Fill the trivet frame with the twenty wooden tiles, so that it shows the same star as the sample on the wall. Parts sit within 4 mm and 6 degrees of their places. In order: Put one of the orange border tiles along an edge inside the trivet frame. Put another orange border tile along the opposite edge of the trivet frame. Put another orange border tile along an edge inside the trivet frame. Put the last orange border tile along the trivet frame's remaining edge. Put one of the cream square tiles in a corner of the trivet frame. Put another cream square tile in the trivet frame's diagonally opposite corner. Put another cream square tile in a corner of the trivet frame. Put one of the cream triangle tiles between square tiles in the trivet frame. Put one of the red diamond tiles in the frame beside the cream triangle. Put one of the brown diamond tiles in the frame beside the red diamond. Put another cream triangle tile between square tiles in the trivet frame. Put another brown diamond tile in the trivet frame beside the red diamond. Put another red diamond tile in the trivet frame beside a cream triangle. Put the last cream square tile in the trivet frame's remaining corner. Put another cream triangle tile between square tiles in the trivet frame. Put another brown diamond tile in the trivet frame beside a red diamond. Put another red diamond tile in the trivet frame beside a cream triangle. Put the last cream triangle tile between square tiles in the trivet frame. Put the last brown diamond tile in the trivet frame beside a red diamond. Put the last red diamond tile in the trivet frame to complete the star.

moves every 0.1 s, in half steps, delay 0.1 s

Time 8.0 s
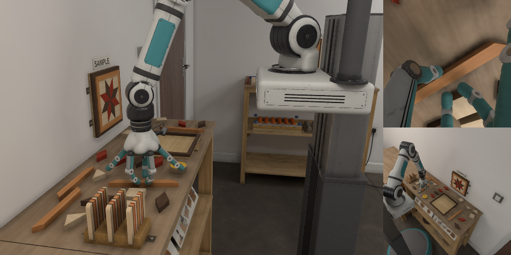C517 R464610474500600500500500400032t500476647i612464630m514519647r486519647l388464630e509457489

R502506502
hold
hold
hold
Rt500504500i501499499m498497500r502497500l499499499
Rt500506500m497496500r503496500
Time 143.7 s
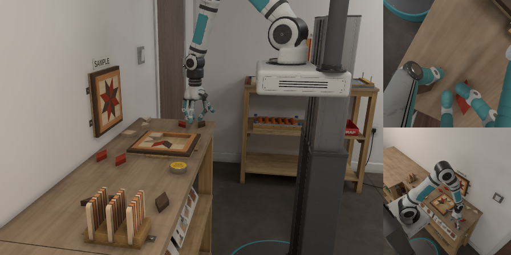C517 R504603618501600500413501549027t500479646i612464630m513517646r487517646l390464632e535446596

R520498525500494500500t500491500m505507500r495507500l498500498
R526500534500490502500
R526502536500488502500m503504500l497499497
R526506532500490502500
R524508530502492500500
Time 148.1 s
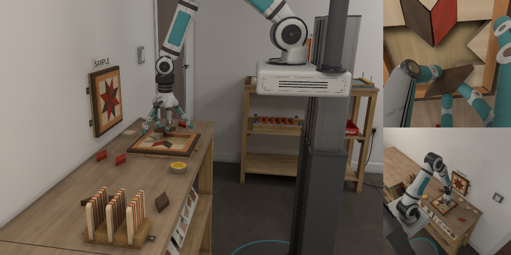C517 R470601569497600505470495595033t500475647i594469642m514519647r486519647l399467639e521449564

R462508444500520502500
R471506458500514502500
R484502473
R495500490
hold
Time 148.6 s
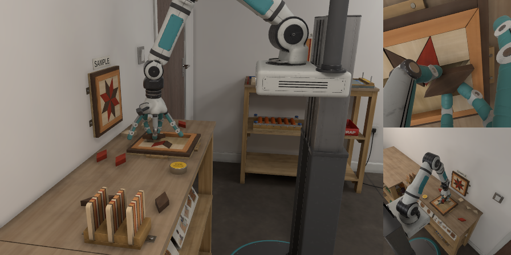C517 R463602558497600506480494598033t500475647i594469642m514519647r486519647l399467639e518452557

hold
hold
hold
R502498504
hold
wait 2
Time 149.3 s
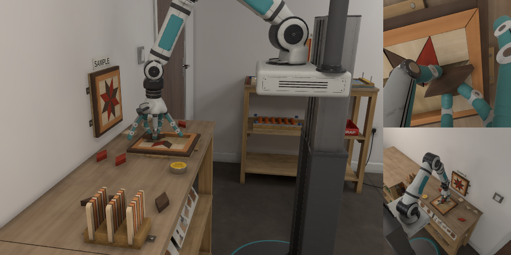C517 R463602559497600505480494598033t500475647i594469642m514519647r486519647l399467639e518453558

R504506502504502502500
R504512502506500504500
R504514500504500504500
R504510502
R506504502
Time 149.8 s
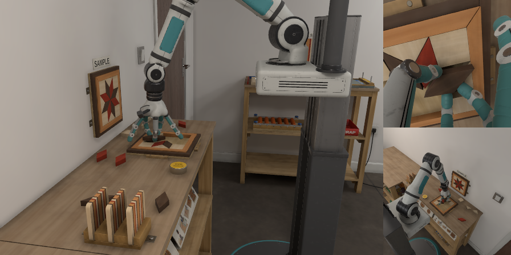C517 R463605559495600508480491598033t500475647i594469642m514519647r486519647l399467639e517454556

R508500501
R506500502496500496500
R500502504489500493500
R496502504485500491500
R496500504485500491500
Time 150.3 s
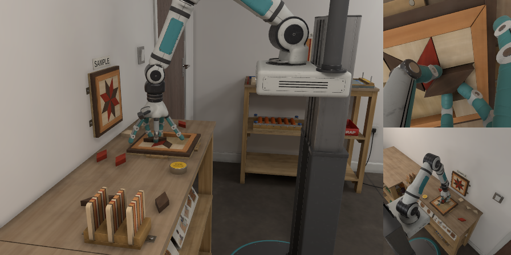C517 R464606559497600505481495598033t500475647i594469642m514519647r486519647l399467639e516455558

R498498502
hold
hold
hold
Rt500505498i499500501m499496499r502497499
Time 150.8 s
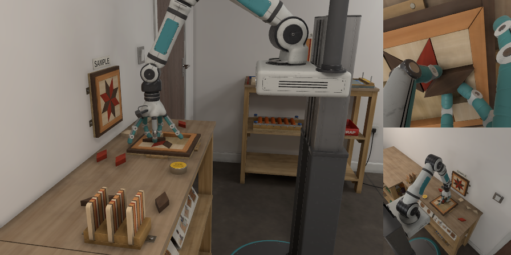C517 R463606559501600499480501598033t500475647i594469642m514519647r486519647l399467639e515456560

Rt500502499i499500500m500499499r501499499
Rt500499500i500500499m500501500r500501500l499500500
Ri501500500
Rt500499500i501500500m500501500r499501500
Rt500499500m501501500
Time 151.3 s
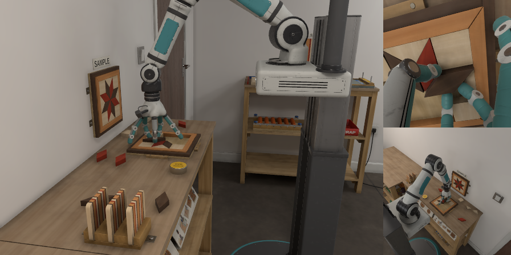C517 R463606559501600499480501598035t500473647i595469642m515521647r486520647l399467639e515456560

Rt500497500m502503500r498502500l501500501
Rl500500501
Rt500499500i509497494r498502500l495498496
Ri512496492l493498494
Rl495498496
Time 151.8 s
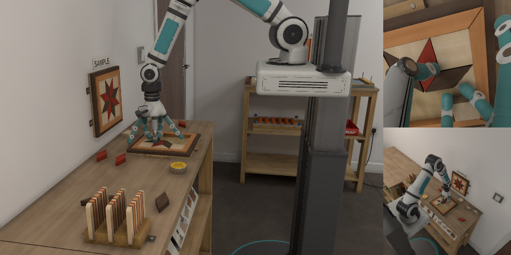C517 R463606559501600499480501598041t500471647i598468640m516523647r484522647l398467638e515456560

R502490502i507498495
R502480502i503499498l496499496
R502470502i504499497l495499496
R502466502i504499496
R502476502i504499496
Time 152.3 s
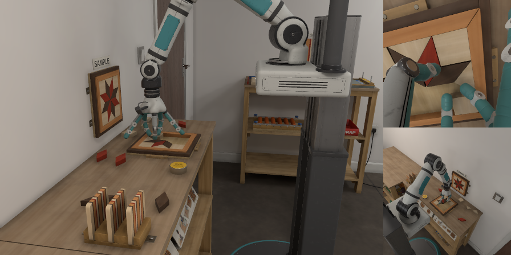C517 R463601559501600499480501598042t500471647i609465633m517523647r483523647l393465634e518453560

Rl496499496
Ri503499498l496499496
hold
R504498504498498500500t500499500m501501500r499501500l498499498
R509496517498490500500t500498500r499502500
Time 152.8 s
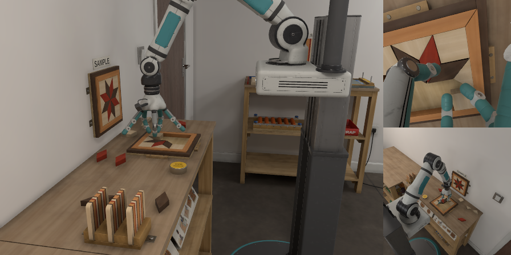C517 R463600559502600498480502598042t500471647i613463629m517524647r483523647l391465633e519452560

R515492537500482500500
R524492561500468500500l496499496
R529492580500452502500
R534492596500436502500
R539494602502424500500l498499498
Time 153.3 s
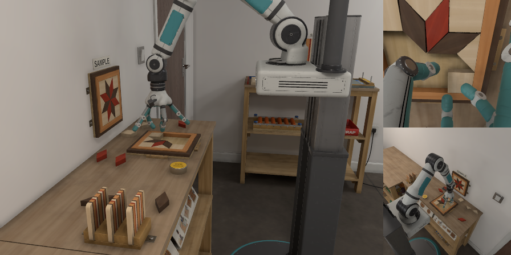C517 R468599573501600498452502588045t500469647i613464629m517524647r482525647l391465633e521450567

R541498601502418500500
R537500600500416502500
R536504596500418502500l496499496
R536508594502418502500
R536512596502420500500
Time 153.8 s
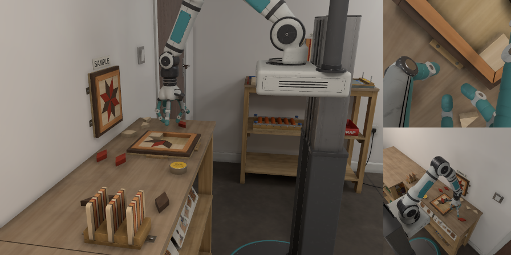C517 R478599600500600499405501530045t500469647i613464629m517524647r482525647l391465633e526448582

R537514598500422500500l498499498
R534514594500432500500
R534514582502444500500
R526512564502460502500l496499496
R519510545500474500500
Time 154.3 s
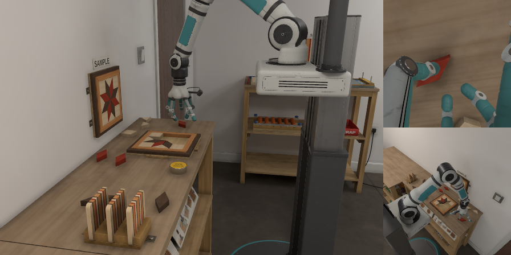C517 R487603625500600500405500469045t500469647i613464629m517524647r482525647l391465633e529451596

R512506527500486500500
R505500512502494500500l498499498
hold
hold
Rl496499496
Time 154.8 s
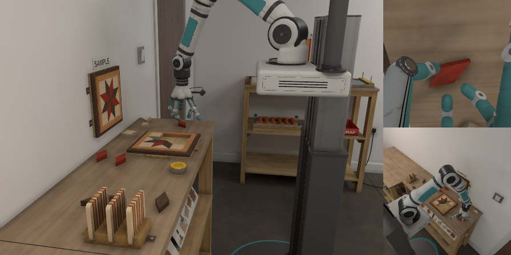C517 R489604630500600500408500460045t500469647i613464629m517524647r482525647l392465633e530453600

hold
hold
R502498498
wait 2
R500502498
R500514498
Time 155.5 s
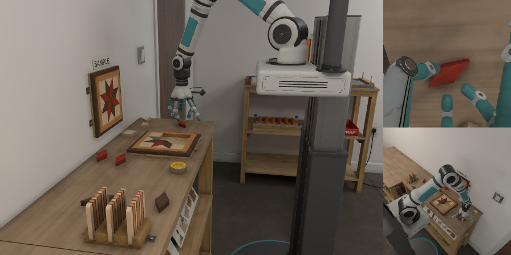C517 R489604629500600500408500460045t500469647i613464629m517524647r482525647l391465633e530453600

R500524498
R502528500
R502522500
R502514500
R502508500
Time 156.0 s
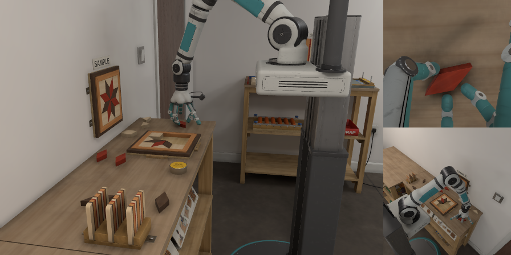C517 R488610629500600500408500460045t500469647i613464629m517524647r482525647l391465633e528457602

hold
hold
hold
Rt500504500m497496500r503496500l496498496
Rt500506500m497495500r503495500
Rm497495500r503495500
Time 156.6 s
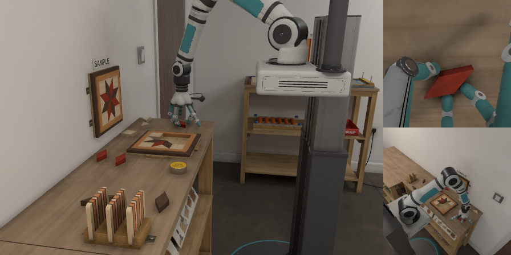C517 R488611629500600500408500460042t500471647i613464629m516523647r483523647l391465633e527458602

Rm499498499r502498499
Rt500504498i499500501m497496498r503497498l498500498
Rt500506497i496501504m496495497r504495497l501501501
R502490498i493502506r503496498l504501503
R500472496i493502506r503495498l505501504
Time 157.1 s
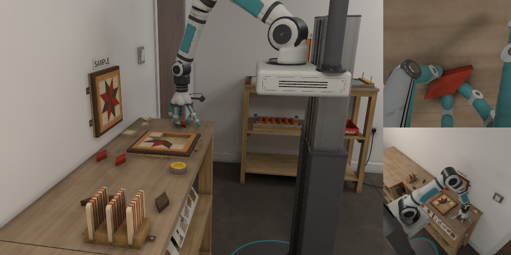C517 R489611629500600500408500460033t500475646i611464631m514519646r486520646l392465634e527458602

R493464478500496500500i494502505l504501503
R482470447500488500500i494502504
R473478422502482500500
R466478410502478498500i496501503l499500499
R466476406502476498500i494502504
